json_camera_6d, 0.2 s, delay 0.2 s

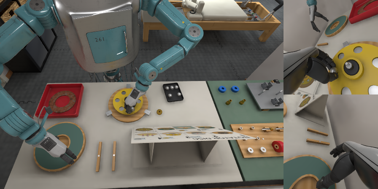R -325 235 609, -12 50 86, 79 57 -23, 89, tips 15 -5 124, 21 99 126, 4 99 125. L -52 69 769, -4 56 83, 59 -65 47, 17, tips 15 -31 124, 24 -62 125, 7 -64 126. Base. Camera 736, 3 -56 -83
{"right": {"position": [-0.325, 0.235, 0.609], "rotation": [0.608, -0.647, 0.461, 0.786, 0.575, -0.229], "gripper": 0.089, "thumb": [0.015, -0.005, 0.124], "index": [0.021, 0.099, 0.126], "middle": [0.004, 0.099, 0.125]}, "left": {"position": [-0.052, 0.069, 0.769], "rotation": [-0.805, -0.507, 0.308, 0.592, -0.655, 0.469], "gripper": 0.017, "thumb": [0.015, -0.031, 0.124], "index": [0.024, -0.062, 0.125], "middle": [0.007, -0.064, 0.126]}, "base": [0.000, 0.000, 0.000]}

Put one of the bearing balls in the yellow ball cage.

{"right": {"position": [-0.325, 0.235, 0.609], "rotation": [0.608, -0.647, 0.460, 0.786, 0.574, -0.229], "gripper": 0.089, "thumb": [0.015, -0.005, 0.124], "index": [0.021, 0.099, 0.126], "middle": [0.004, 0.099, 0.126]}, "left": {"position": [-0.076, 0.075, 0.764], "rotation": [-0.475, -0.738, 0.479, 0.879, -0.374, 0.297], "gripper": 0.003, "thumb": [0.015, -0.040, 0.122], "index": [0.023, -0.059, 0.124], "middle": [0.006, -0.058, 0.124]}, "base": [0.000, 0.000, 0.000]}
